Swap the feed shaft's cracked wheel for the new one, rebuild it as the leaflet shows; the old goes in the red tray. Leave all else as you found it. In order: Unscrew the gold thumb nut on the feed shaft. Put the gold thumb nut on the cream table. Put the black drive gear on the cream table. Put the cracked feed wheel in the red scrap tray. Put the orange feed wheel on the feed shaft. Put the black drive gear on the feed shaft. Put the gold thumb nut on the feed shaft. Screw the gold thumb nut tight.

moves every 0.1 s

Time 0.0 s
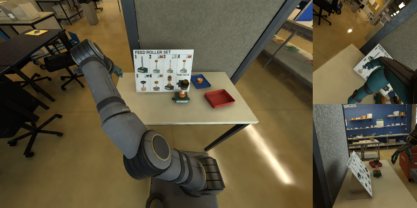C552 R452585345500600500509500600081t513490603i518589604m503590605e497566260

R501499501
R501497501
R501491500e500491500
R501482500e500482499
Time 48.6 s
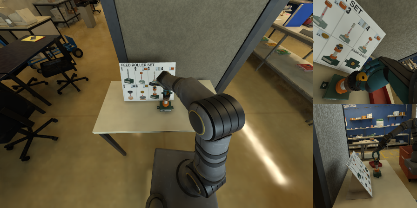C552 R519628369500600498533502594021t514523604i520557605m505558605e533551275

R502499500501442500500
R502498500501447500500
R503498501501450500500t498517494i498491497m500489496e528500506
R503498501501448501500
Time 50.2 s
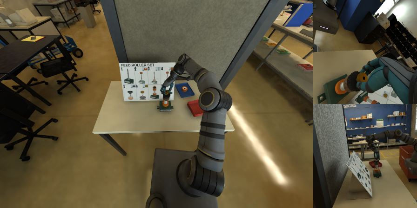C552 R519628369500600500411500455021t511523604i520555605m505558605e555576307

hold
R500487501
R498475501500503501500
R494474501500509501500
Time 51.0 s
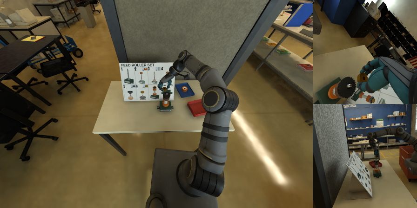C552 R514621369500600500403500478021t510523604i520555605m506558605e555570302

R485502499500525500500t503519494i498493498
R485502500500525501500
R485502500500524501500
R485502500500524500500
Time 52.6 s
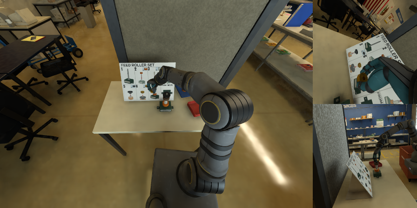C552 R493624368500600499437501577022t511523604i520555605m506558605e542553282

R486512500501523500500t502516495i499494498m499491497
R488525499500519500500t502518495i499493498m499490497
R491535500500515500500t501519494m499490496
R495542500t501515495i499494498
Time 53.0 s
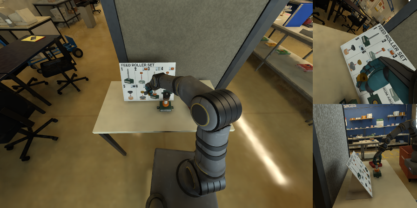C552 R490633368500600499454501589021t512523604i520555605m505558605e536553282

R498543500500505500500t501513496i499495498m500492497
R500543499t501515496i499494499m500491497
R500541499t501513497i499496499m500493498
R501541500
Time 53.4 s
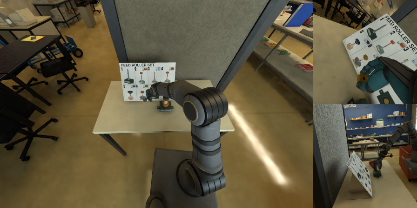C552 R489647368500600499457501590022t512523604i519556605m505558605e532556286

R501540500
R501540500m500492497
R501540500
R501538500
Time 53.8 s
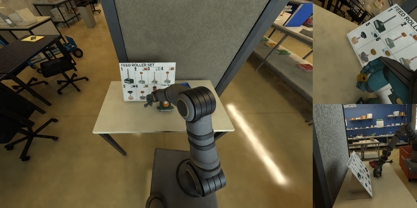C552 R489658368500600499457501590022t512523604i519556605m505558605e529561292

R501535500
R501527500
R501520499
R501511500
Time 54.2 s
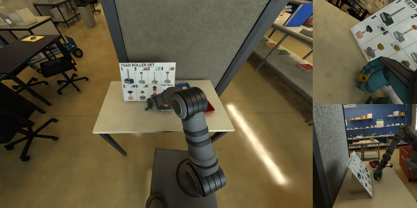C552 R489669368500600499457501590022t512523604i519556605m505558605e527565296

hold
hold
Rt500513497i500495499
hold
hold
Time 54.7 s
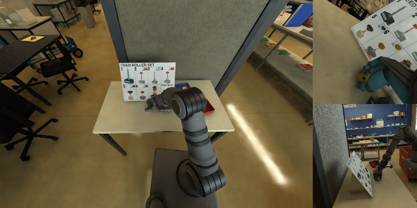C552 R489670368500600499457501590022t512522605i520555605m505558605e526566297

Rt500507498i499498499m500496499
R501499500t500500499i499500500m500499500
Rt500499500i500501500m500501500
R501498500t500499500i500502500m500502500
R501497500t500498500i500503500m500503500
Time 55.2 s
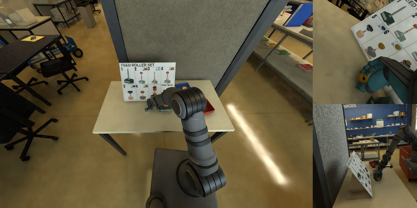C552 R489670368500600499457501590025t512520605i520557605m505559605e526566297

R501495500t500501500i500501500m500500499
R501485500500501500500t500494500i500506500m500505500
R501473500500502500500t501497500i500504500m500503500
R501457500500504500500t501491500i500509500m500509501
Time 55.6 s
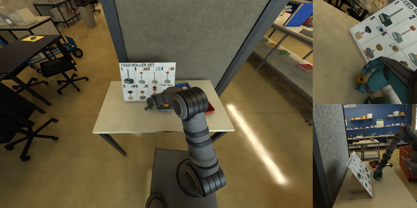C552 R489666368500600500458501591033t512517605i520561605m505563605e527564295

R500445500500505500500t501498500i500502500m500502500
R500437500500505500500t501493500i500507500m500507500
R501434500500506500500t500498500i500502500m500502500
R504434500500506500500t500492500i500508500m500508500
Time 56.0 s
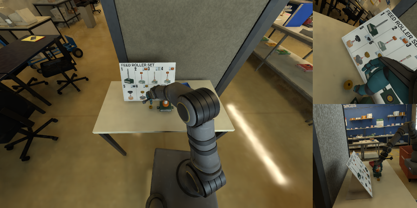C552 R489647368500600500463500593044t513511605i520568605m505569605e529557286

R509435500500506500500t500498500i500502500m500502500
R522441501500506500500t500493500i500507500m500507500
R535450501500507500500t500493500i500507500m500506500
R549463502500507500500m500505500
